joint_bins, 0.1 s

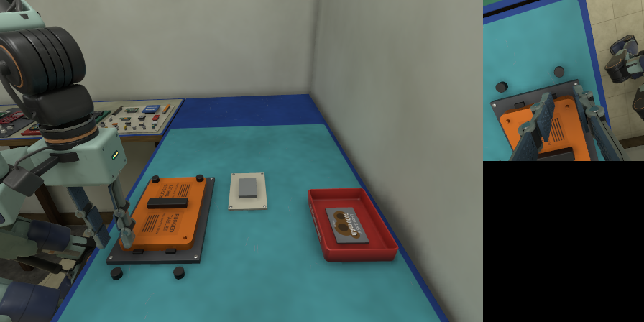R joints 39 21 -12 104 6 55 -120, 341 -352 68, 1 0 -100, -92 40 -1, 32. Torso joints 221. Base. Camera 429 -744 400, 30 80 -52, 93 -38 -4

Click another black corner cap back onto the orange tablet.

125 133 121 128 133 123 121 59 128 128 128 128
